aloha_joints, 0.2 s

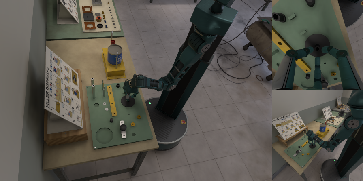R joints 32 12 111 -40 -106 -124, 354 -249 836, 0 0 -100, 27 96 0, 30, tips 0 -23 153, 20 11 153, -20 12 153. Torso joints 642. Base. Camera 1084 73 1974, -56 -22 -80, -51 85 13
[0.551, 0.216, 1.941, -0.700, -1.851, -2.160, 0.20, 0.000, -0.023, 0.153, 0.020, 0.011, 0.153, -0.020, 0.012, 0.153, 0.642, 0.000, 0.000, 0.000]

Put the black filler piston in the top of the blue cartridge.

[0.552, 0.213, 1.939, -0.695, -1.846, -2.158, 0.20, 0.000, -0.024, 0.153, 0.020, 0.011, 0.153, -0.020, 0.012, 0.153, 0.642, 0.000, 0.000, 0.000]
